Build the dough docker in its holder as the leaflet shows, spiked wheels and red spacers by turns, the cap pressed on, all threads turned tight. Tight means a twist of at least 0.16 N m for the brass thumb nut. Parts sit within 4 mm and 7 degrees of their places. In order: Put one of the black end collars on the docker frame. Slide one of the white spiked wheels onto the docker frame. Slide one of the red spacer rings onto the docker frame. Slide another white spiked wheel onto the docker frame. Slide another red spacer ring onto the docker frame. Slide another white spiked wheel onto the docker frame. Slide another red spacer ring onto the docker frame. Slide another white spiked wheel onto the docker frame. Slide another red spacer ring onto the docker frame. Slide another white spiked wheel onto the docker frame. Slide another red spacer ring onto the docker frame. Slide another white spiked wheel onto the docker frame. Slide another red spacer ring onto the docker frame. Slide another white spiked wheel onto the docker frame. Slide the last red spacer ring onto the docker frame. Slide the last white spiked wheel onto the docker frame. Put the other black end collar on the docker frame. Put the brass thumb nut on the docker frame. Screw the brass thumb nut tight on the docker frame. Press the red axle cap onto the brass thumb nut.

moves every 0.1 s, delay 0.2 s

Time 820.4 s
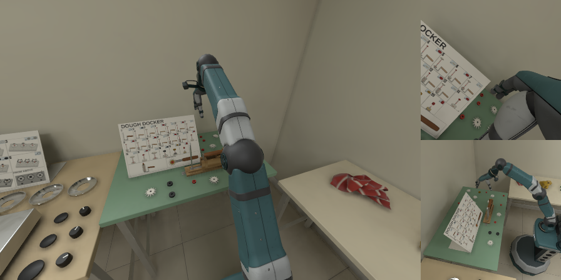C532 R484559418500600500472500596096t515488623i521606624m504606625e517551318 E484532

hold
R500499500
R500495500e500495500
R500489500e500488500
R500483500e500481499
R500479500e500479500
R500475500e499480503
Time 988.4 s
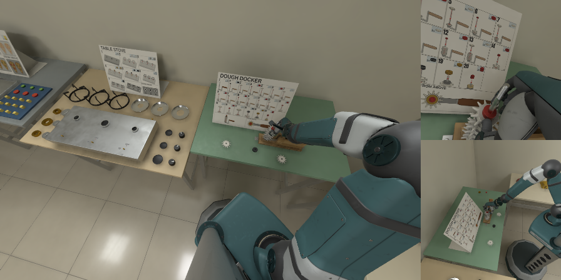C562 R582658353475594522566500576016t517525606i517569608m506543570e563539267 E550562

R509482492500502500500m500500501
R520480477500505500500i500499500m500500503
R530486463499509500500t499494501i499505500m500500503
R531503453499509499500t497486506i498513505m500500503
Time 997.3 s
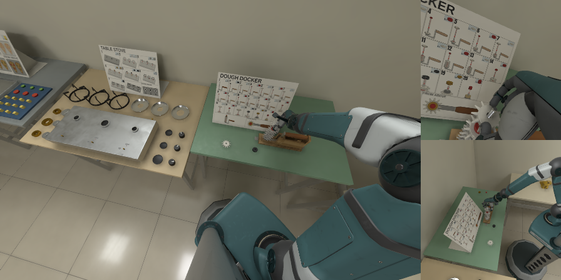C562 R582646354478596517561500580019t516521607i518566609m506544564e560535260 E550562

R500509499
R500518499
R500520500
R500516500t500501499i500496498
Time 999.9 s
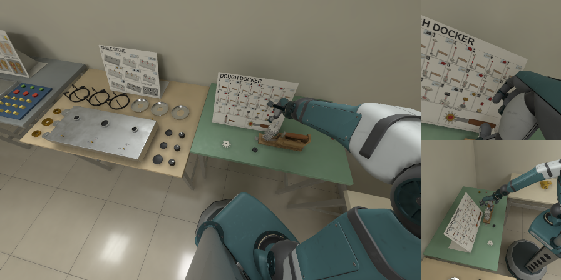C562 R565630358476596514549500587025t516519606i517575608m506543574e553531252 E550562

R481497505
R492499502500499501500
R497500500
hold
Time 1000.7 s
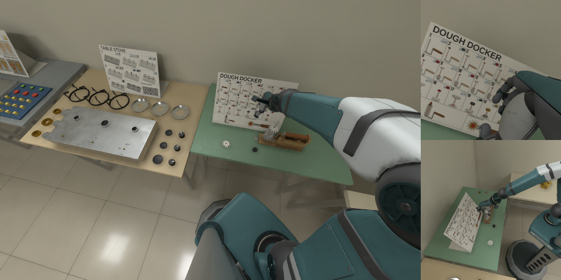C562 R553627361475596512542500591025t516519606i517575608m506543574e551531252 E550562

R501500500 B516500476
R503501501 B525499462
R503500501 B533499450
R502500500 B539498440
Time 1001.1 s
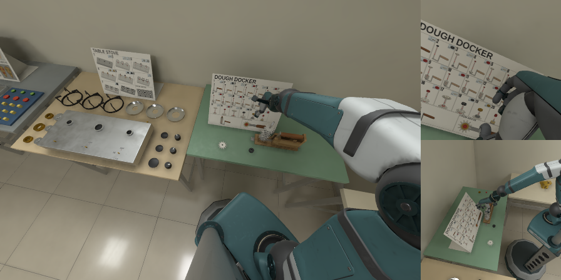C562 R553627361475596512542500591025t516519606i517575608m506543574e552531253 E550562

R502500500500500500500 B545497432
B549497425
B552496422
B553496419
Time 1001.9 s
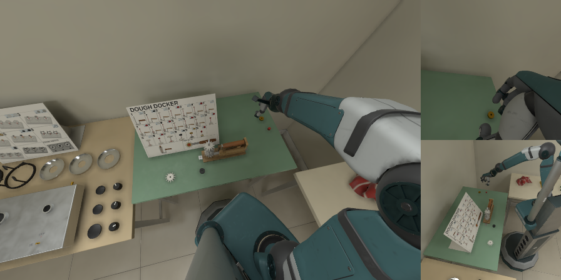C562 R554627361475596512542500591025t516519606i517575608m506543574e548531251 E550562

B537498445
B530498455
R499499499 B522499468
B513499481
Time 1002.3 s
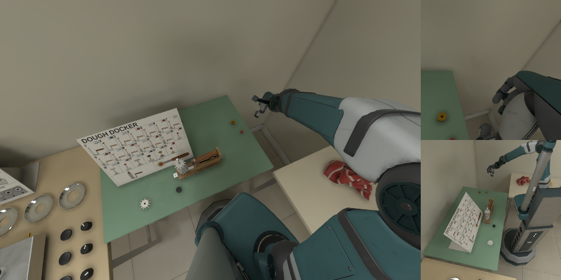C562 R553627361475596512542500591025t516519606i517575608m506543574e551531252 E550562

R498499499
hold
R499500499
hold
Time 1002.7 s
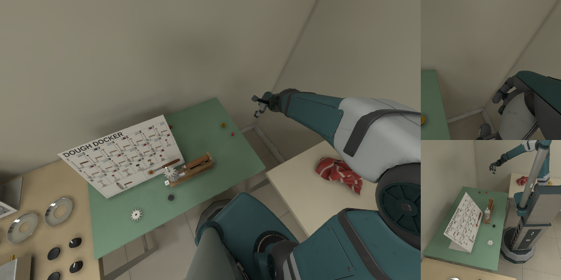C562 R553627361475596512542500591025t516519606i517575608m506543574e551531252 E550562

hold
hold
hold
R489506500500498500500t501502500 B500500500
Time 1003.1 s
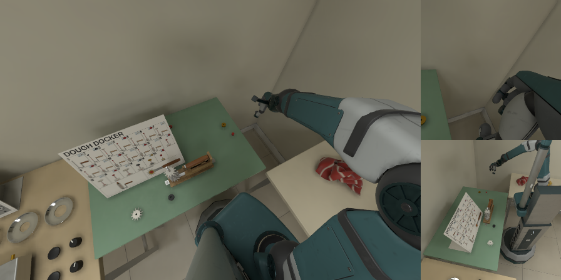C562 R553627361475596512542500591025t516519606i517575608m506543574e551531252 E550562

R476512501500495500500t500502500i500497500
R460521501500492500500t500504500i500496500
R449526501500490501500t500501500i500498500
R442530501500489501500t500502500i500498500
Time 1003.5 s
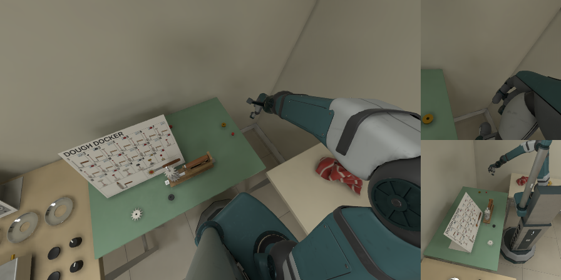C562 R544632361474596510536500593022t516521606i517573607m506543574e549532255 E550562

R440530502500489501500t500499500i500498500
R439531502500489501500t500501500i500499500
R438531501501489501500t500502499i500498499
R438531500501489501500t501500500i500499500
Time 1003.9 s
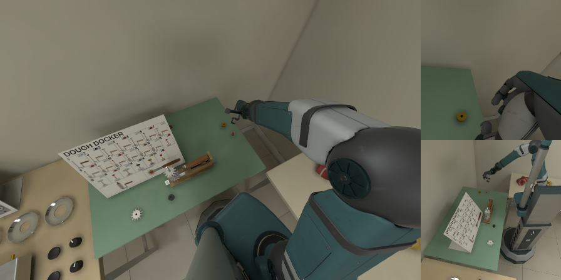C562 R521644362473596505521500598020t516522606i517570607m506543574e543537264 E550562

R438530501500490501500t501500500i500501500
R438530502500490501500t500500501i500501501
R438530503500490501500
R440530507501491501500
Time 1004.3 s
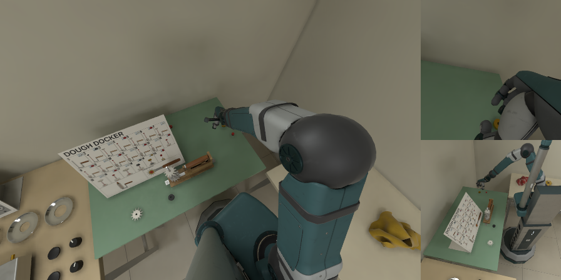C562 R500655362471596502508501600019t517523606i517570607m506543574e535542271 E550562

R441530513501492501500
R444529522500494501500
R447527530500495501500
R450524535501496501500
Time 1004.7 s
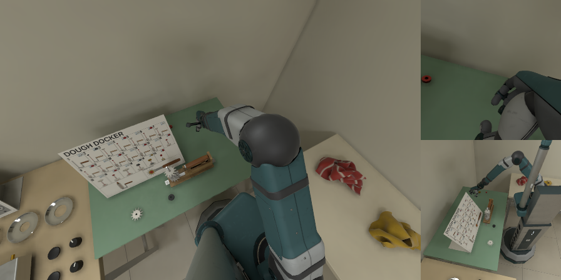C562 R473669368471596497494501600018t517524607i517571608m506543574e521558283 E550562

R451522535501496501500
R448519519501494501500
R446516500501493501500
R456509488501493501500
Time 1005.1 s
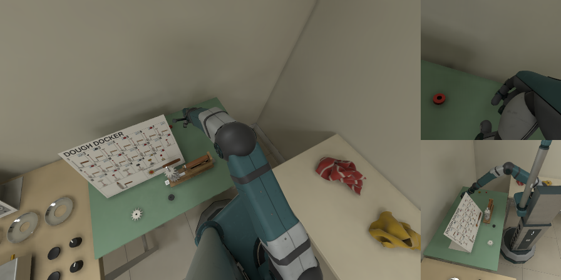C562 R452679379471595495487501599018t517524607i517571608m506543574e510578291 E550562

R470505486501495501500
R485502491
hold
hold
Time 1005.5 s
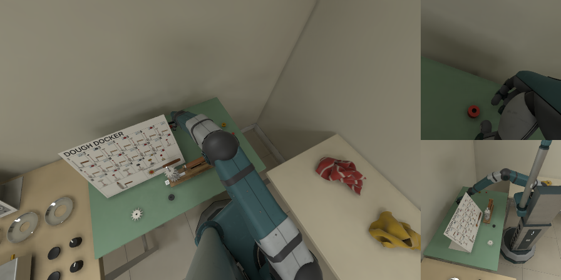C562 R439682375471595494480500598018t517524607i517571608m506543574e504583290 E550562

R500499500
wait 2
R494505502500499500500
R488511504
R487515505500499500500
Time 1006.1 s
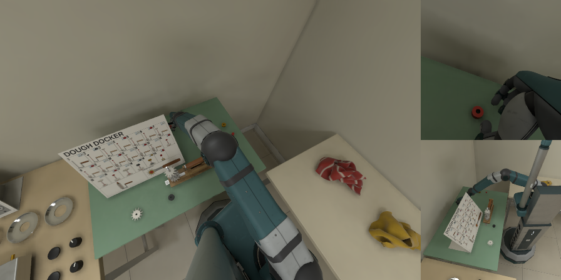C562 R438682375470595494479500598018t517524607i517571608m506543574e504584290 E550562

R491515504500499500500
R495514502
R498512501
R499507500
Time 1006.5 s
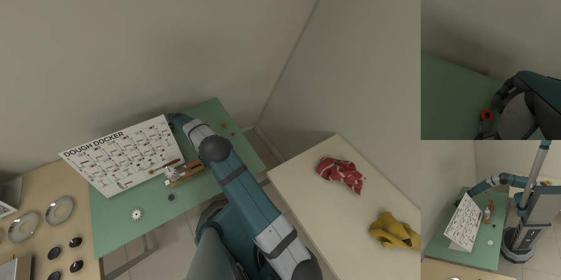C562 R434688377471595493478500598018t517524607i517571608m506543574e502593291 E550562

hold
hold
Rt501505500i501495500
hold
Ri500495500
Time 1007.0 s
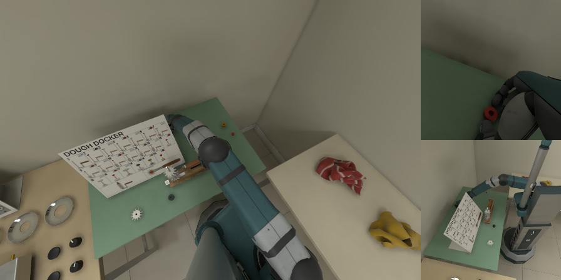C562 R434690377471595493478500598018t517524607i517570608m506543574e501594292 E550562

Rt500502500i500495500
Ri500495500
Rt500502500i501495500
Rt499499499i500499499
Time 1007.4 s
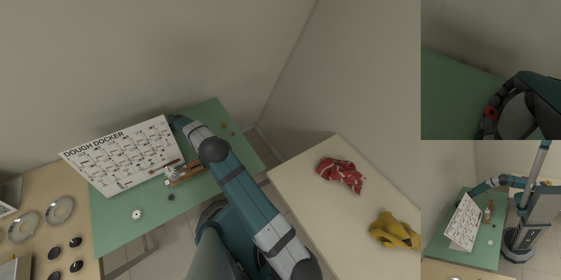C562 R434690377471595493478500598010t518528607i518564608m506543574e501594292 E550562

Rt500501498i501498498m500500499
Rt500504498i500496497m500500497
R500500500i501496498
Ri500496499m500500497
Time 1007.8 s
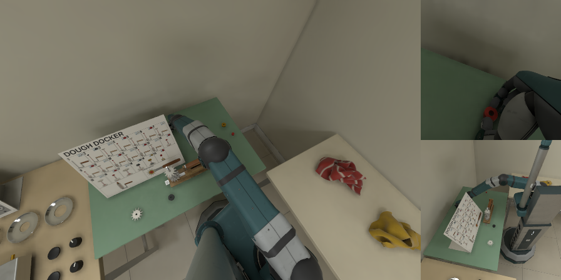C562 R434690377471595493478500598009t517528606i518562607m506543573e501594291 E550562

Rt500501500i500497500m500500497
Ri500497499m500500497
Rm500500497
hold
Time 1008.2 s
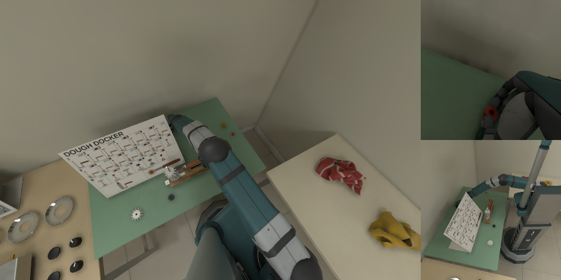C562 R434690377471595493478500598008t518530606i518562608m506544569e501594292 E550562

R501498500
R502489501
R506479504500501500500
R523477513500504500500
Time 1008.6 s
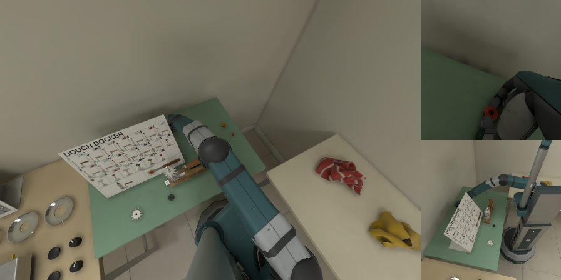C562 R434690377471595493478500598008t518530606i518562608m506544567e501594291 E550562

R542482520500507500500
R553483509500507500500
R554481489500506500500
R547478467
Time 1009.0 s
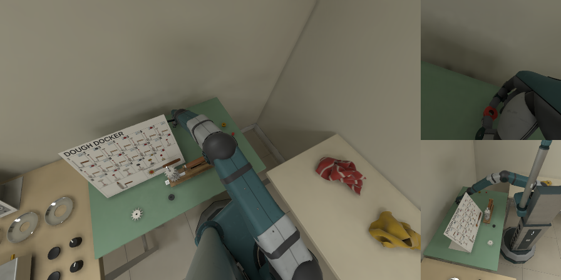C562 R445681383470595495485500599008t518530606i518562608m506544567e508583292 E550562

R538477454t500501499i501496498
R527476447t500502499i501495498m500501498
R519475443499498499500
R508473440499496499500t500503498i501494497m500501498
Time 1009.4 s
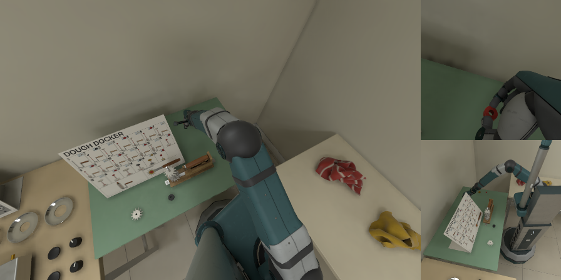C562 R461674372470595498489499599008t518530606i518562608m506544567e515566287 E550562

R500472440499494499500t500504498m500501498
R495472439499493499500
R494473439499493500500
R493472439499492500500m500500499
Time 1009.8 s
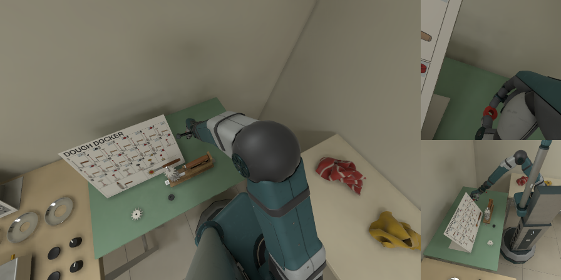C562 R467663348470595496484499599008t518530606i518562608m506545564e520548272 E550562

R492472439499491499500
R492472438499490499500
R492472439499490500500
R492473439499490500500
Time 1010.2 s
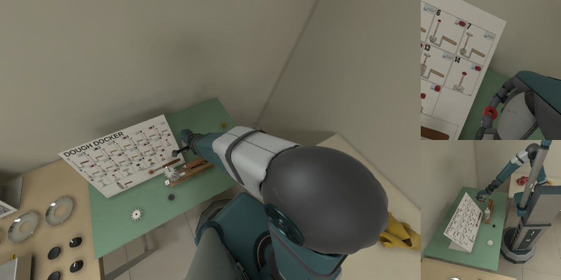C562 R465651324471595493474499597009t518530607i518562608m506545563e525535255 E550562

R493474442499490500500
R493479453499491500500
R494485466499493500500
R495493481
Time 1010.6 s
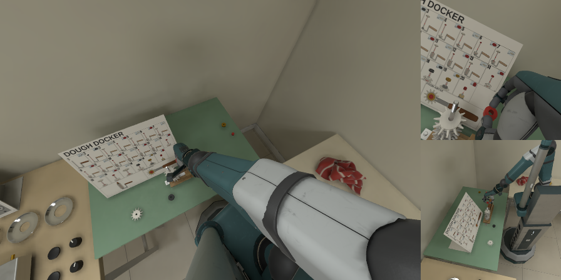C562 R463639298472595489460499592008t518530607i518562608m506545563e537527234 E550562

hold
Rt499502498i501495498
R498499498t499500499i501497499m500499501
R497499499m500499502
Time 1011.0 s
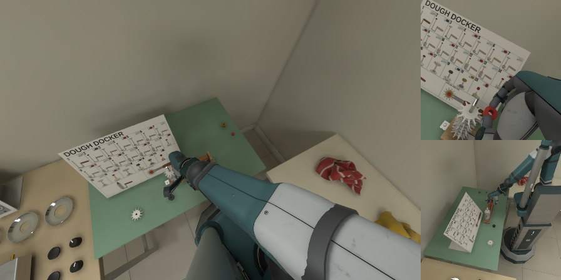C562 R462637292473595487456500590008t518530607i518562608m506545563e539526231 E550562

R490500503500499500500m500499503
R481501506499498500500
R476502508499498500500
R477503507500498500500
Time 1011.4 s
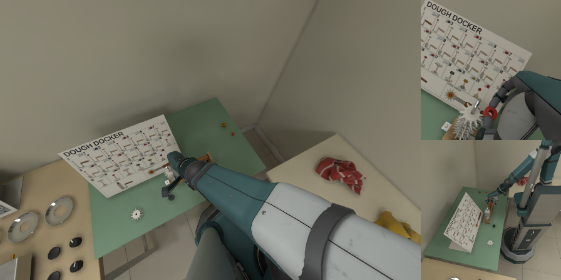C562 R459637292473595487455500589008t518530606i518562608m506544565e536527233 E550562

R486506504
R495509501
R499509500
R500508500
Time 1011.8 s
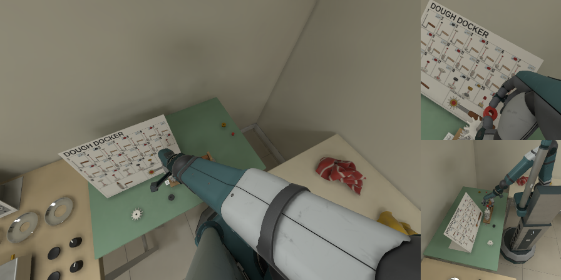C562 R452638294474595485453501588008t518529606i518562608m506544566e532528237 E550562

hold
hold
hold
R500509499
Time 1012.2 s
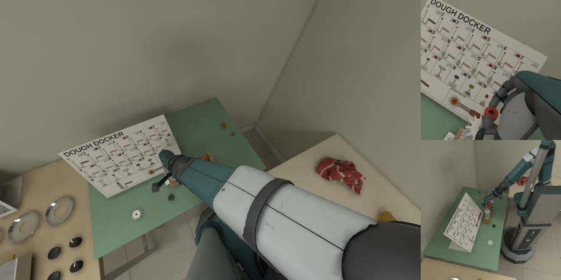C562 R452641295473595486453500588008t518530606i518562608m506544566e530529239 E550562

R500517500
R500518500
R500512500
R501506499
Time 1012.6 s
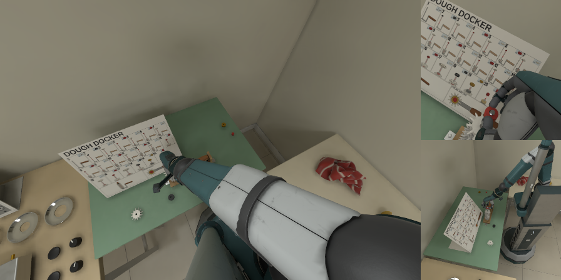C562 R452644295473595486453500588008t517530606i518562608m506544566e528530240 E550562

hold
hold
R500500500
R500501500
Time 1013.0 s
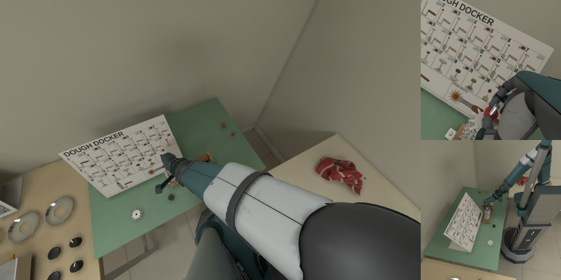C562 R452648294473595486453500588008t517530606i518562608m506544566e526531242 E550562

R500506500
R500512500
R500514500
R500512500m500500501
